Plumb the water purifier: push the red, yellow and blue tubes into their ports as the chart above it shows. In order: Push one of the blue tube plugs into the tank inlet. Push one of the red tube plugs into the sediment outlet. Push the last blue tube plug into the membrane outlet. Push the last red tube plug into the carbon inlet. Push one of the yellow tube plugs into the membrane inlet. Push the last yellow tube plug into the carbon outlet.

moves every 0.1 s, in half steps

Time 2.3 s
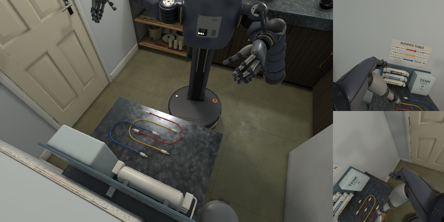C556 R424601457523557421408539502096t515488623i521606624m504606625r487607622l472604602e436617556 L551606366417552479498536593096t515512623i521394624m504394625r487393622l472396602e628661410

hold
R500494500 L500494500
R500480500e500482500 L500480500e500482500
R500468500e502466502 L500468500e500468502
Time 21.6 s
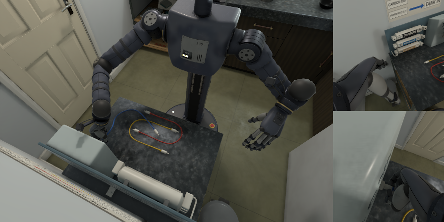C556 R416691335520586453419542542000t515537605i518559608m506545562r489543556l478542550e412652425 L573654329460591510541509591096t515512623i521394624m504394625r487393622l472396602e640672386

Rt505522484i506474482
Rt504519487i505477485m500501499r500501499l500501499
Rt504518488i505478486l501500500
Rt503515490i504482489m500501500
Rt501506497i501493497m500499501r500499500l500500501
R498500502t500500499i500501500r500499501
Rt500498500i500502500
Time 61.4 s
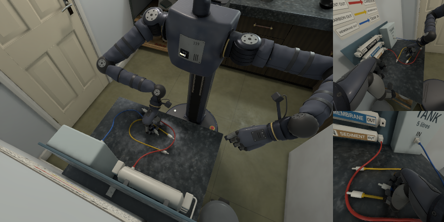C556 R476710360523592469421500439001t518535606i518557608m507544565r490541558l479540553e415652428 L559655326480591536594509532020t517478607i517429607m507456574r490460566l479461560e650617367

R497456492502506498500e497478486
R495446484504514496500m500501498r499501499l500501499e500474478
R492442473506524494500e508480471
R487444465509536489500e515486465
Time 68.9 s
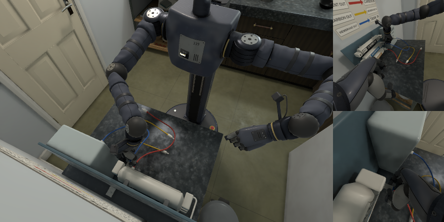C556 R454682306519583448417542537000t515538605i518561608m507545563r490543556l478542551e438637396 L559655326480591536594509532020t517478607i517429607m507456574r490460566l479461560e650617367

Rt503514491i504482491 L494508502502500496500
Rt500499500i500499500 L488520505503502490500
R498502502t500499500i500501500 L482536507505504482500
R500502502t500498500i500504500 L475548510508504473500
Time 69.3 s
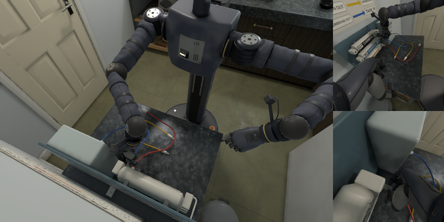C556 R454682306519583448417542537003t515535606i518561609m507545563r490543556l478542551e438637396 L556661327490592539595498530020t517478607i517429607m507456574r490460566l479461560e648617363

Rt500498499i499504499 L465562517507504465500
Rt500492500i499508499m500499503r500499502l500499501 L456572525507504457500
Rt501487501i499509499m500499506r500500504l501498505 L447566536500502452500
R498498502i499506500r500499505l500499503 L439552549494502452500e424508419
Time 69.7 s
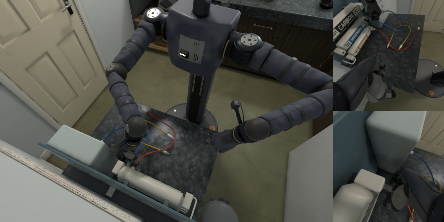C556 R454682306519583448417542537017t515525606i517570608m507544567r490543559l478541554e438637396 L547675334521589542590466527020t517478607i517429607m507456574r490460566l479461560e637620348

R499490510t502494501m500500506r500497505l501498506 L432530563489498459500
R497482520500498500500t501499500m500500506r500497504 L425510574482496467500
R493474537500496502500r500498503 L420494582478492480500
R488470553500494502500r500500502l500500502 L416488584477490490500
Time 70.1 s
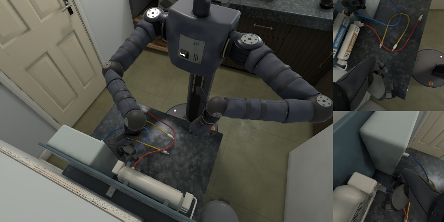C556 R453678312520583448416541535020t516522606i517571608m507544573r490540564l479539558e434636399 L532677350538587531580452536020t517478607i517429607m507456574r490460566l479461560e615621332

R479466572502486504500r500500502e435488549 L414490581480488497500e378490449
R472464586503478508500m500500501l500500501 L410500579482488505500e369490460
R471466590503470510500r500500502 L407512573483486511500e368508472
R470472588505466512500 L407526567485484517500e371524485
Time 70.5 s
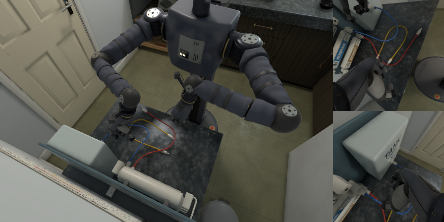C556 R447671331523585453409536520020t516522606i517571608m506544574r490540566l479539559e419634412 L511679366532593521578462550020t517478607i517429607m507456574r490460566l479461560e587620323

R470476586505464514500 L406540557490484521500
R470478582503462514500 L407550551494484523500
R470480580501460514500 L411556545496482526500
R470482580501460514500 L413560541496482528500
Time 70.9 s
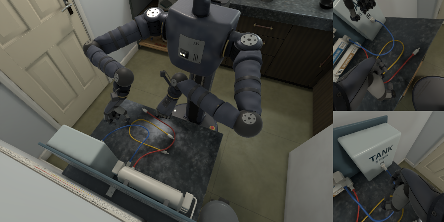C556 R441666350526589462403525492020t516522606i517571608m506544574r490540566l479539559e407631430 L490690378512597519576479561020t517478607i517429607m507456574r490460566l479461560e563631325

R470482580499462514500 L413562539498482528500e432568529
R470482578497462512500 L416558536500480530500e442568534
R470484576497460512500 L426546534504482530500e458564535
R470484576495460512500 L438532533504484526500e466554533
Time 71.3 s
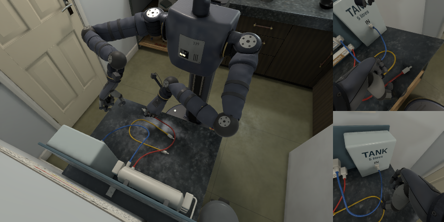C556 R434663367527591468408514463020t516522606i517571608m506544574r490540566l479539559e400627455 L472701386489597521571493570020t517478607i517429607m507456574r490460566l479461560e550645332

R472484578493460513500 L454520525504486522500e474542528
R472486578493460513500 L465508521505488518500
R470486578493460513500 L477500516503492512500
R468486579491462511500 L487496511503494508500
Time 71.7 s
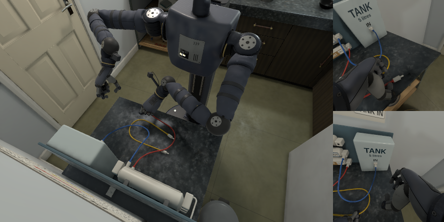C556 R428659385527592471423503437020t516522606i517571608m506544574r490540566l479539559e401622485 L464702391476595522565499576020t517478607i517429607m507456574r490460566l479461560e545652337

R468488581491462509500 L494496504
R468488581491462509500 L498498502500498502500
R471486572490466507500
R474488562492474505500e562474582
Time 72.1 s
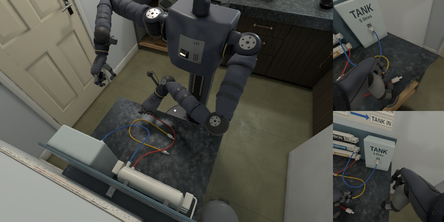C556 R422657402530591472442494419020t516522606i517571608m506544574r490540566l479539559e415614514 L464702392474594522564500577020t517478607i517429607m507456574r490460566l479461560e544653338

R478492550494482504500e551484560
R483494539496488502500e539490543 L500500498
R488494529498492500500
R493496519
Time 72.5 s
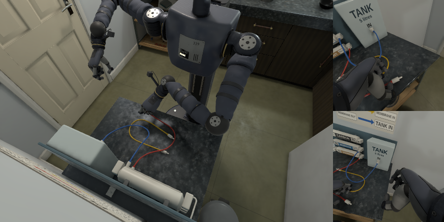C556 R418655410531591472448491415020t516522606i517571608m506544574r490540566l479539559e425611524 L464702392474594522564500577020t517478607i517429607m507456574r490460566l479461560e544653338

R495500512
hold
R498500502
hold
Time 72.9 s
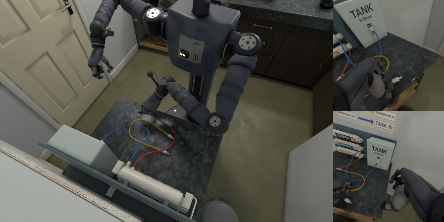C556 R418655411531591472449491415020t516522606i517571608m506544574r490540566l479539559e426611525 L464702391474594522564500577020t517478607i517429607m507456574r490460566l479461560e544653338

hold
hold
L500506500502500504500
L498514502507498508500
R502500500 L498520502507496510500
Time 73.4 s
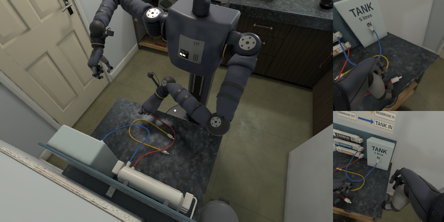C556 R418655411531591472449491415020t516522606i517571608m506544574r490540566l479539559e426611525 L463703392472593524564500577020t517478607i517429607m507456574r490460566l479461560e546655338

L498524504507498510500
L498528504507498508500e512518505
L496528504504498506500
L496524504
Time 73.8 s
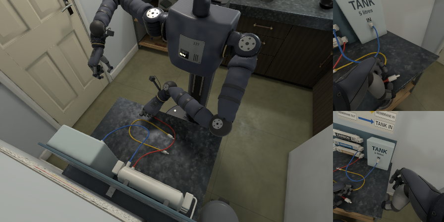C556 R418655411531591472449491415020t516522606i517571608m506544574r490540566l479539559e426611525 L462709393466590527563500578020t517478607i517429607m507456574r490460566l479461560e549660340

L496520502
L498516502
L498512502
L498506502
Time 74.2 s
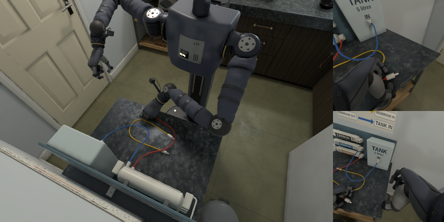C556 R418655411531591472449491415020t516522606i517571608m506544574r490540566l479539559e426611525 L462713393466590527563500578020t517478607i517429607m507456574r490460566l479461560e549662341

L500504500
hold
hold
hold
Lt500496500i500505500
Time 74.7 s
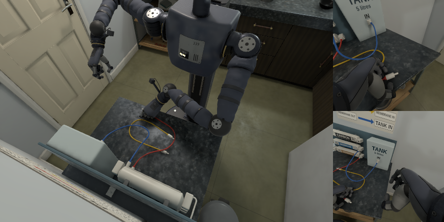C556 R418655411531591472449491415020t516522606i517571608m506544574r490540566l479539559e426611525 L462713393466590527563500578020t517478606i517429607m507456574r490460566l479461560e549662341

L500500500
Lt500496500
Lt500497500i501505500
Li501505500
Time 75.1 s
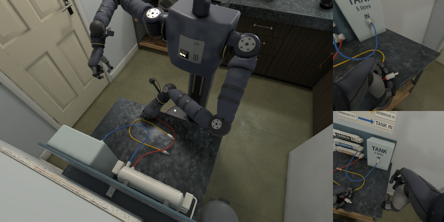C556 R418655411531591472449491415020t516522606i517571608m506544574r490540566l479539559e426611525 L462713393466590527563500578013t517473606i518435608m507456574r490460566l479461560e549662341

Lt500498500
Lt500497500i500505500
Lt500496500i500505500
Lt500496500i500505500
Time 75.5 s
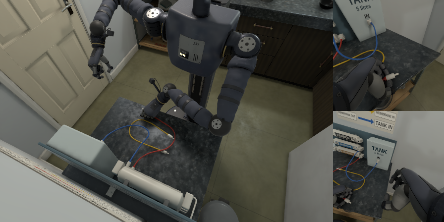C556 R418655411531591472449491415020t516522606i517571608m506544574r490540566l479539559e426611525 L462713393466590527563500578006t517470607i518441608m507456574r490460566l479461560e549662341

Lt500496500i501505500
Lt500499500i500501500
Lt501490495i502510494m500500498r500500499l500499499
Lt503479487i505520485m500500497r500500497l501500497
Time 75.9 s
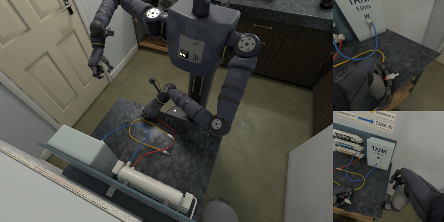C556 R418655411531591472449491415020t516522606i517571608m506544574r490540566l479539559e426611525 L462713393466590527563500578003t518468606i519443607m507456573r490459566l479461559e549662341

Lt504475484i506523482m500500497
L500496500t502480489i504519487m500500497r500500497l501500497
L500488500t502483491i504517489m500500497r500500497l501500497
L502478496t501487494i503514493m500500497
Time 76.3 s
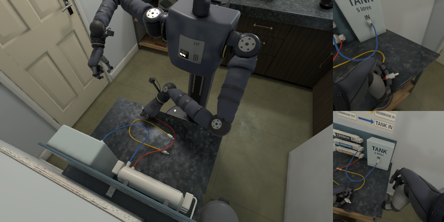C556 R418655411531591472449491415020t516522606i517571608m506544574r490540566l479539559e426611525 L462711393466590527563500578002t518466606i519443607m507456570r490460562l479461555e549662341

L501466492i503514492m500500497r500500497l500500498e497478488
L501452480t501487493m500500497r500500497l500500498e501466480
L501438466e510456471
L502430448502492498500i503515491m500500497r500499497l500499498e516452469
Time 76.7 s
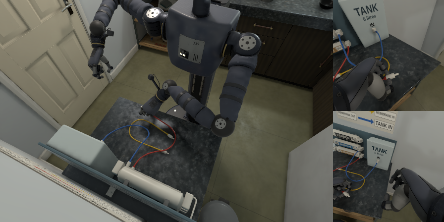C556 R418655411531591472449491415020t516522606i517571608m506544574r490540566l479539559e426611525 L462700387466590527562500579002t518466606i518443608m507456566r491460559l479461553e550655337

L503424430506480496500e518452471
L502428424508468493500e510458477
L503440426511458489500m500499498r499499499l500499499e499470488
L503450432513452489500t502484491i503518488e492478495
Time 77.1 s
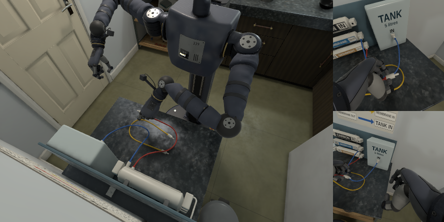C556 R418655411531591472449491415020t516522606i517571608m506544574r490540566l479539559e426611525 L462685371464590524538490592002t518466606i519443608m507456564r490459557l479459552e552646332

L501456438515448491500t502481489i504520486r499499499l500499499e486484499
L502462442516446493500t503478486i505522483r500498499e484488501
L502466444518446495500t503476484i505524481e484492503
L500468444518446497500l500499500e486494503
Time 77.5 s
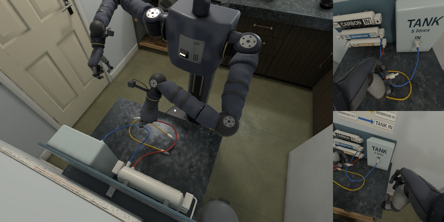C556 R418655411531591472449491415020t516522606i517571608m506544574r490540566l479539559e426611525 L462677358459589521498476597002t518466606i519443608m507455563r490457556l478459551e549643332

L500470444518446499500t503480488i505521485m500499498r500499499l500499499e488478497
L500470444518446501500t502484491i504517489r499499498e491466493
L500472444516446503500t502488493i503515491r500500499e493464492
L498474446516446505500e494468494
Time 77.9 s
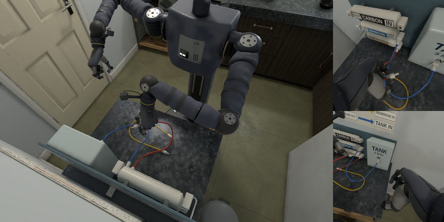C556 R418655411531591472449491415020t516522606i517571608m506544574r490540566l479539559e426611525 L462670345451586514460464584003t518466606i518443608m507454561r490456555l478458550e547637331

L498474446517446507500m500501501r500500501l500500501e496476496
L498476444517446509500t501486492i503516489e500472494
L496478442515446511500e498478496
L494482444513450511500t501487493i503515490e494490500
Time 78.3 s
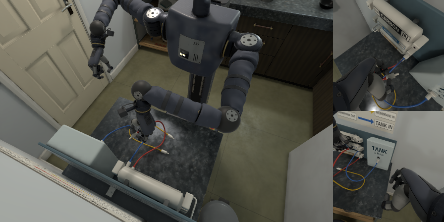C556 R418655411531591472449491415020t516522606i517571608m506544574r490540566l479539559e426611525 L460665332441581502434451556002t518466606i520443608m507455562r490456556l478458551e546632330

L492486448509458511500t502484491i503518488e492498503
L493490454507466510500t502481489i503520486e494500502
L493494460505476508500e498496500
L494498468502484504500t502486492i503516489m500499500r500500499l501500499
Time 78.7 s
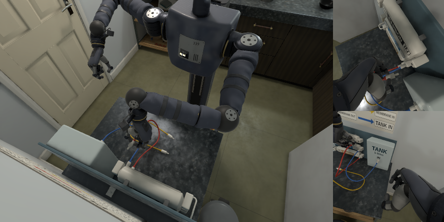C556 R418655411531591472449491415020t516522606i517571608m506544574r490540566l479539559e426611525 L458663322437577492426444537002t517466606i519443608m507455562r490456556l478458551e545631330

L494500476502490502500t502487493i503515491l501500500
L495500484500494502500
L497500490
hold
